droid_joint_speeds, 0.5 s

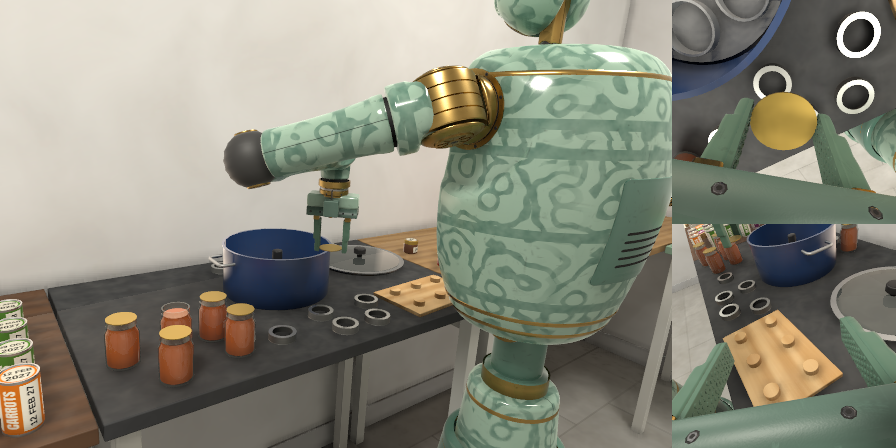R joints -29 59 7 114 147 -58 104, 325 -264 190, 34 89 -29, 93 -36 0, 90. L joints 67 48 -80 119 105 -109 62, 376 192 162, 1 -1 -100, -68 -73 0, 50. Torso joints 437. Base. Camera -463 811 479, 78 -58 -25, -59 -81 6

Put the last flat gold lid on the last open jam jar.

[0.00, 0.00, 0.00, 0.00, 0.00, 0.00, 0.00, 0.18, -0.12, 0.76, 0.24, -0.08, 0.10, 0.26, -0.94, 0.63, 0.000, 0.000, 0.000, 0.000]
